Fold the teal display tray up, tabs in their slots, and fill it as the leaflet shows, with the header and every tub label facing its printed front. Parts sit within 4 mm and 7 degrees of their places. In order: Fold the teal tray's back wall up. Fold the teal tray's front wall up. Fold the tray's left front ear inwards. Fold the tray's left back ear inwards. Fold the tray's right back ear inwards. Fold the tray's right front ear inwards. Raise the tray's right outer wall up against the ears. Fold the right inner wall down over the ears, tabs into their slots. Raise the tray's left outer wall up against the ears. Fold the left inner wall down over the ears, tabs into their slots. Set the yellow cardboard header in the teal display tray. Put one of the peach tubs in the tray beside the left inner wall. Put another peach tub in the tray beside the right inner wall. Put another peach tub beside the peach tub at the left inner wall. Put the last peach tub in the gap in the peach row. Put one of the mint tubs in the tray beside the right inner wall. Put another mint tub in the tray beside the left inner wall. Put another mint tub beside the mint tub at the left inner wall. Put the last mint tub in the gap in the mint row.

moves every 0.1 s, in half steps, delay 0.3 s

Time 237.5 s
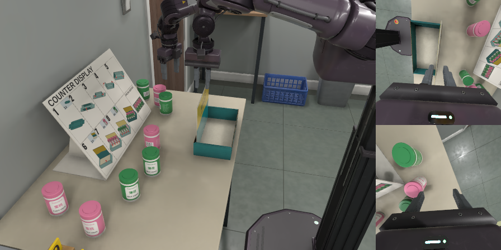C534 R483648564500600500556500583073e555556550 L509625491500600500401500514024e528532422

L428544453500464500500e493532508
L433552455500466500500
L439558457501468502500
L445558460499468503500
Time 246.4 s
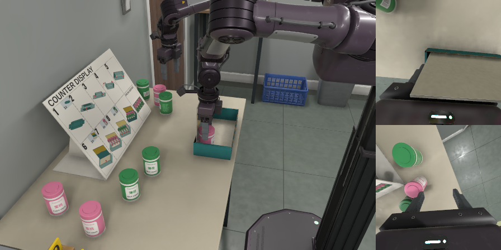C534 R482648564500600500556500583073e555556551 L517657471500600500522500598064e526541411

L523426493e512460479
L536422491e515456472
L542420490e517458472
L544422490e519460475
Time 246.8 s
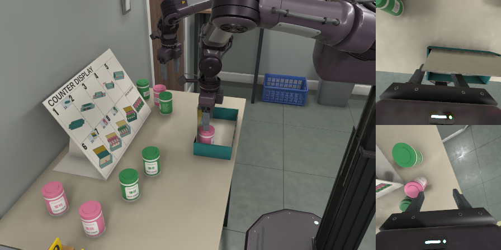C534 R482648564500600500556500583073e555556550 L519644471500600500522500598064e528533407

L541430489e518464478
L535438490e517470480
L528450493e514478487
L522466496e510484493
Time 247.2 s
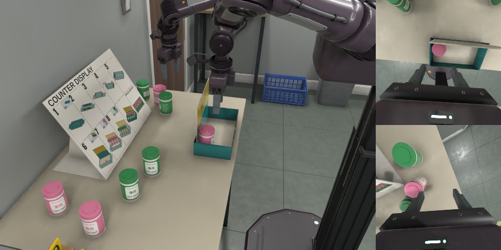C534 R482648564500600500556500583073e555556550 L527627468499600500522500598064e532524401

L512482497
hold
L502498499
hold
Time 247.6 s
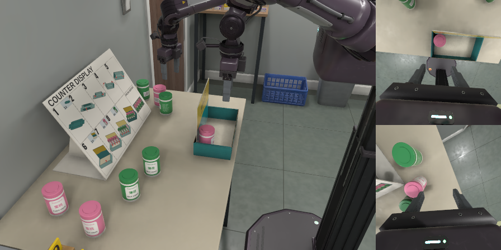C534 R483648564500600500556500583073e555556550 L533617467500600500522500598064e535520398

B501501499
B506507490
B515518475
B526529459
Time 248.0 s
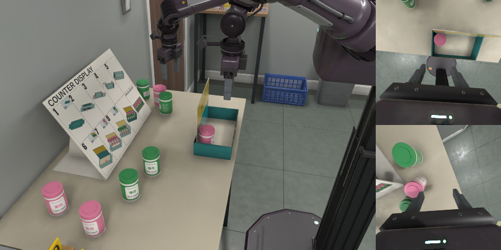C534 R482648564500600500556500583073e555556550 L532617467500600500522500598064e535519398

B533536449
B536538445
B534536448
B528530457
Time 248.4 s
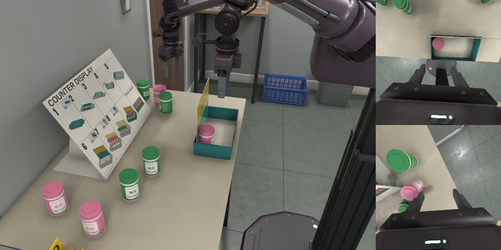C534 R483647570500600499564501577073e552556549 L524617470499600500531501595064e515520401

B517519472
B506507488
hold
hold
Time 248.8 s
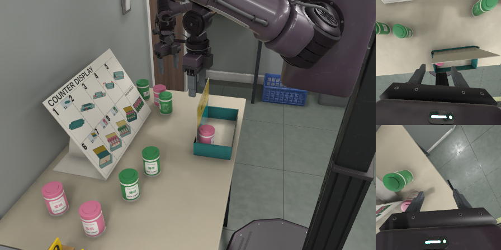C534 R480648579501600500574499567073e549555550 L506618474500600500544500590064e493519407

hold
hold
hold
hold
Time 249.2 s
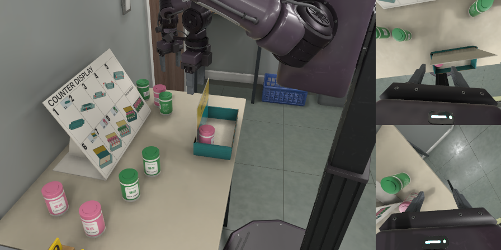C534 R483647581500600500575501566073e549555550 L508617475499600500545500589064e493519407

hold
hold
hold
R505498497 L472506480500504500510
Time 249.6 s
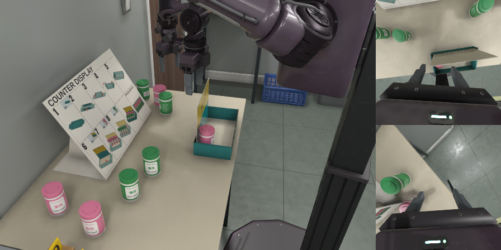C534 R481648580500600500575500567073e549556550 L506617475500600500545500589064e493519407

R505498496 L439516458500508500500
R504498494 L420522441500510500500
L415522435500512500500
L412522434500514500500e505514446
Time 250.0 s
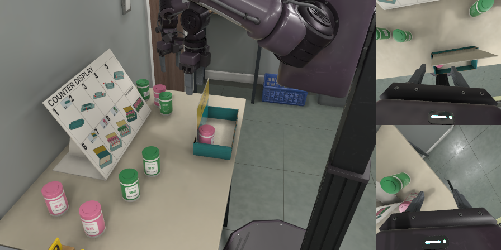C534 R482648581500600499575500566073e549556550 L503618472500600500547500588064e492521402

L413520436501514502500e506516453
L413520436501512502500e501532457
L415522435500512500500e498536465
L413522436498512501500e500520478
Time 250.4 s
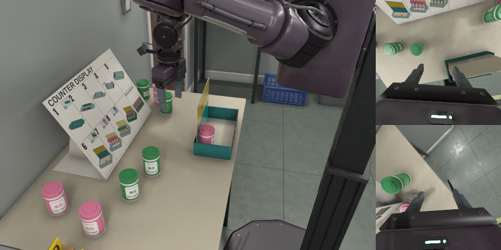C534 R481648580500600500575500567073e549556550 L483624458500600500555500584074e493525389

L412522434499512503500e501506493
L411522437501514502500e498504501
L414522438501514502500
L414524438499512503500
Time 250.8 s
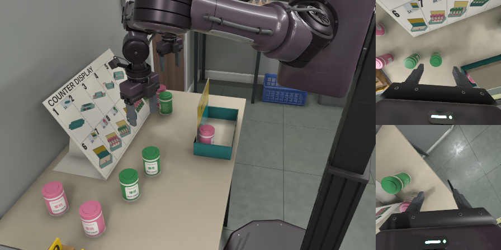C534 R481648580500600500575500566073e549556550 L463629444501600500562500578074e494530382

L412524439498512501500
L412526439500514500500
L413526440501514502500
L414528442499512503500
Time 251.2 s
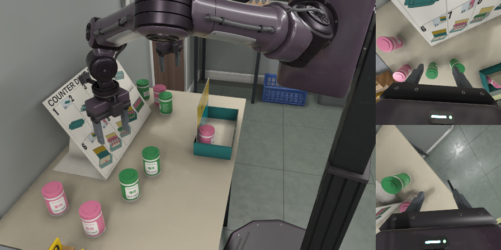C534 R481648580500600500575500566073e549556550 L443634430500600500570500572074e492533384

L415530446499512503500
L426528454501512502500
L437524462500510500500
L447520470498508501500
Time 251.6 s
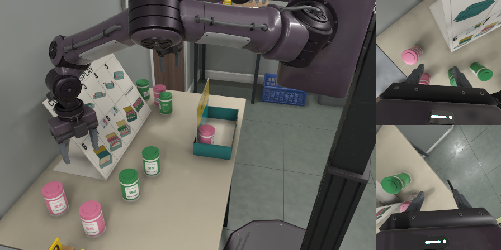C534 R481648580500600500575500566073e549556550 L423641417500600500576500565074e488540393

L463516478499506503500e495594572
L483510488502502504500e502578550
L498502496
L506496499499500503500
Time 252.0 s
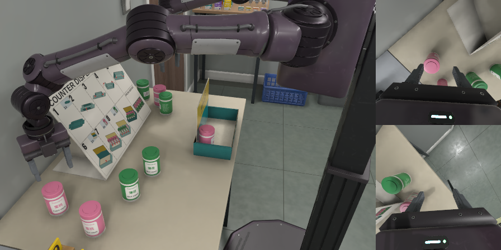C534 R481648580500600500575500566073e549556550 L409647408501600500581499559074e485556407

hold
hold
hold
hold
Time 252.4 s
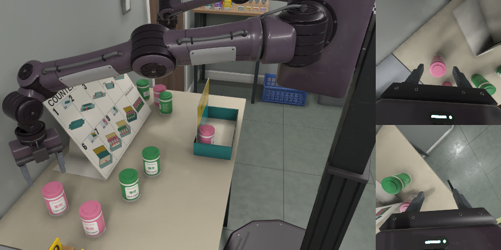C534 R481648580500600500575500566073e549556550 L407648407500600500581500558074e485560409

L515514486499502498500
L524532472499504498500e504526494
L523540478e504534498
L514538493500500500472
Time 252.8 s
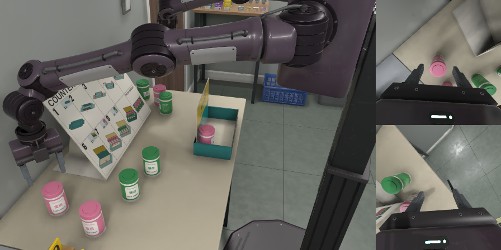C534 R481648580500600500575500566073e549556550 L407649406500600500582500558074e485560409

L510526502
L508512503
hold
hold
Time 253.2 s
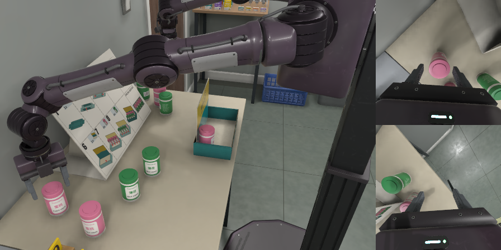C534 R481648580500600500575500566073e549556550 L409658403501600500582499557074e486566409

hold
hold
hold
hold
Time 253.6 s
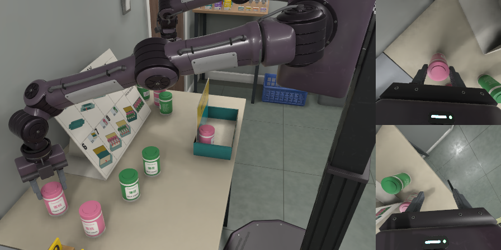C534 R481648580500600500575500566073e549556550 L409658403501600500582499557053e486567409

L509496500501500502504
L509494500
L509484500500500500500
L508468503
L508448503
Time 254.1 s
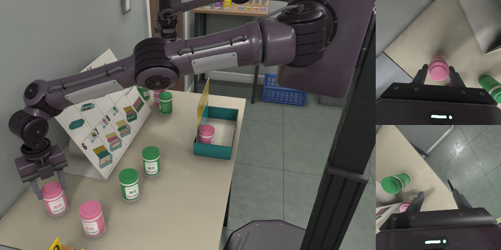C534 R481648580500600500575500566073e549556550 L409658403500600500582500557053e486566408

L514436502
L535448507500496500500
L555464517500492500500
L562468523500492500500
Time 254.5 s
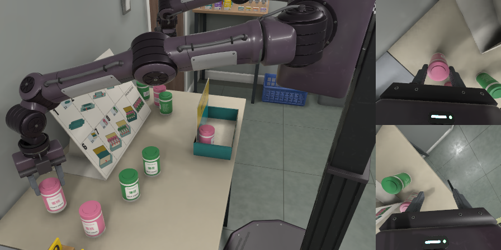C534 R481648580500600500575500566073e549556550 L409651404500600500582500557053e485559405

L567468527499492498500
L582464535499492498500
L594460541502490499500
L603460541502488499500
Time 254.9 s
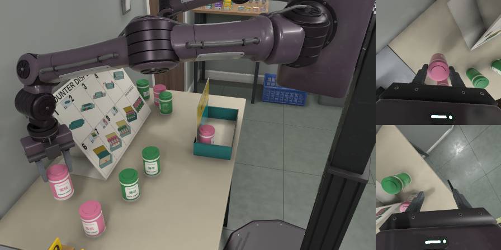C534 R481648580500600500575500566073e549556550 L418643407500600500579500561053e489548386

L607462541499486498500
L609464540499486498500
L610468542501486497500e519484475
L612472541501486497500e517482480
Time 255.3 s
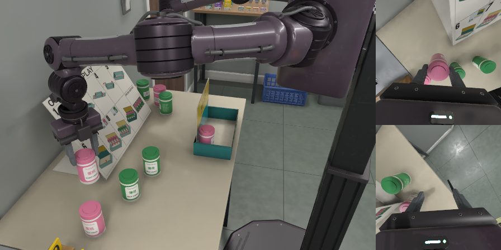C534 R481648580500600500575500566073e549556550 L438635415499600500574501567053e496544371

L612474543501486497500e512488488
L612478543499486498500e506484495
L613480545499486498500e499486503
L612486547501488497500e492486515
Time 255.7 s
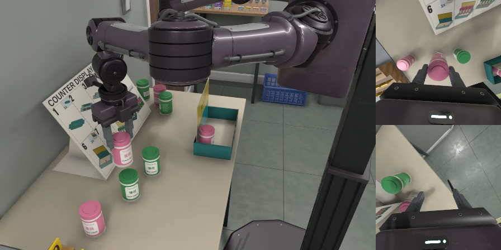C534 R481648580500600500575500566073e549556550 L461628424499600500566501575053e502542364

L611490550501488497500e485470529
L609494554499486498500e476466545
L607498559498486496500e465470564
L601502566500486496500e460472582
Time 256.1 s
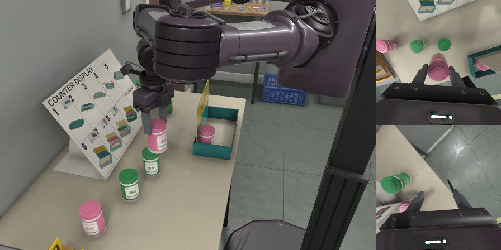C534 R481648580500600500575500566073e549556550 L485624434499600500558500581053e501538365

L596506573501486497500
L590510583499486498500
L580512590499488498500
L568514598501488497500e478496642
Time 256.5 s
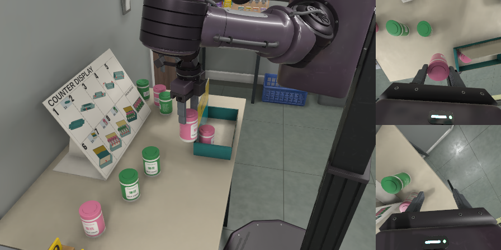C534 R481648580500600500575500566073e549556550 L506624447499600500549500587053e494532381

L556514604502486499500e493500639
L542514609500486500500
L532514611500486500500
L522512612502486499500
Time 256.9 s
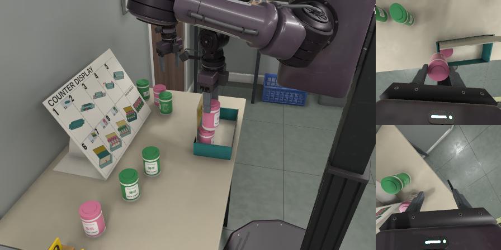C534 R481648581500600500575500566073e549556550 L522627467500600500540500592053e488530412

L513510612502486499500
L504508603502488499500
L499506589503490501500e532508569
L496502569501492502500
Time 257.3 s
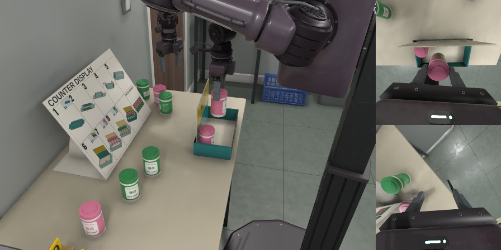C534 R481648581500600500575500566073e549556550 L528630492500600499530501595053e493534437

L496500546500494500500
L499500521
hold
L500498496
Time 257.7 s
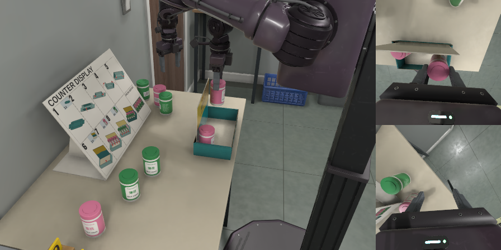C534 R481648581500600500575500566073e549556550 L528632511500600499523501597053e499535450

hold
hold
L501504497
L499530498
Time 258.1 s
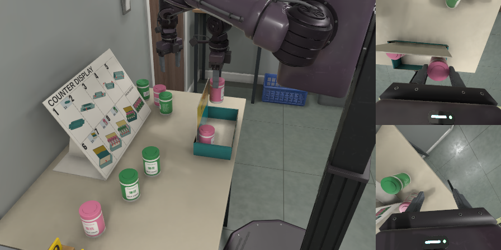C534 R481648581500600500575500566073e549556550 L527632512500600500522500597053e499535450

L498562496501498502500
L498578496
L496580497
L496568497
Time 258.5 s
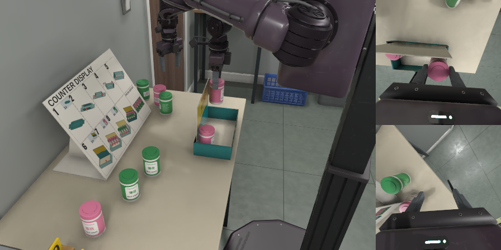C534 R482648581500600500575500566073e549556550 L527637513500600499522501597053e499540452

L498552496
L499532498
L501518497502500499511
L501506497
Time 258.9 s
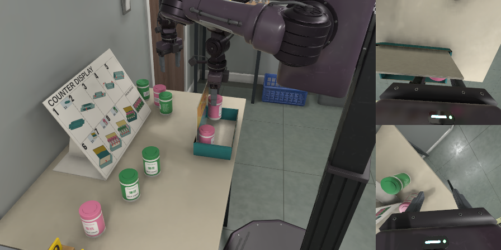C534 R481648581500600500575500566073e549556550 L526653513500600499522501598053e499549454

hold
L501498497
hold
hold
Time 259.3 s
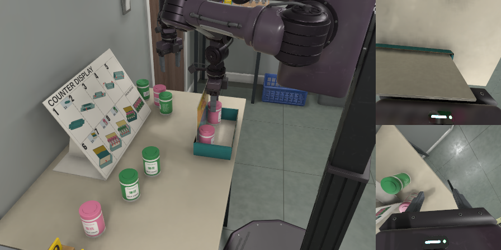C534 R481648581500600500575500566073e549556550 L526657513500600500522500598053e499551454

hold
hold
hold
hold
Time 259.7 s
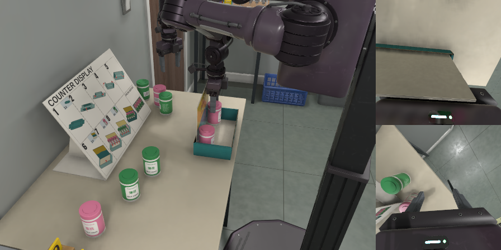C534 R481648581500600500575500566073e549556550 L526657513500600500522500598064e499551454

hold
hold
L500498496
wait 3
R492498466500492500500 L503480496
R477498435500482500500 L503458496e502472499
R468496413501476502500 L503442496
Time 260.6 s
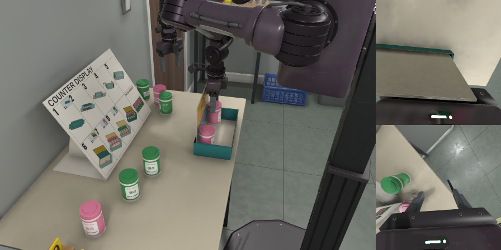C534 R481648581500600500575500566073e549556550 L526657512500600500522500598064e499550454

R466496408503476501500 L505438487500502500510
R468498413502476499500 L504458445500512500500
R471498423500478500500 L499482402500524500500
R476498438501484502500 L493492381500530500500
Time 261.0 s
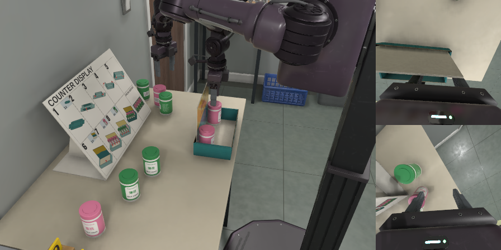C534 R474648565500600500563500577073e545555543 L527646512500600500522500597064e498543452

R487498455501488502500 L489494378500530500500e467478409
R497496477 L485496383500530500500e473476404
R505496493 L478496386498530501500e479480399
L468498389498530501500e486482389
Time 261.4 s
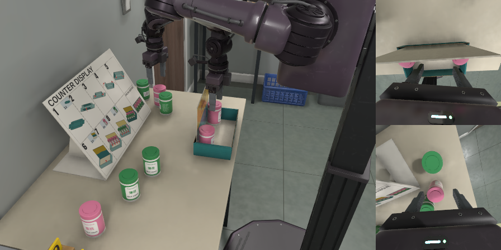C534 R468648551500600501552500585073e541556533 L525643488500600501541499591074e490538434

L458500391498530501500e495486380
L449500396500530500500e503510365
L440502400500528500500e513542349
L431504405498528501500e526554349
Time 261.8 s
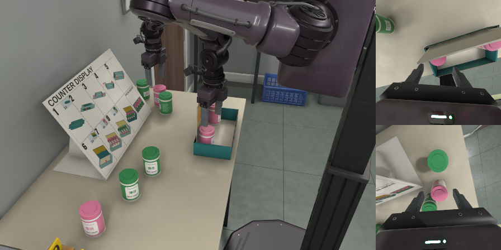C534 R467648551500600500552500586073e541556533 L518643464500600501561500579074e487534409

L426506409498530501500e540542373
L420504414498530501500
L418504420498530501500
L416506425498530501500e542526435
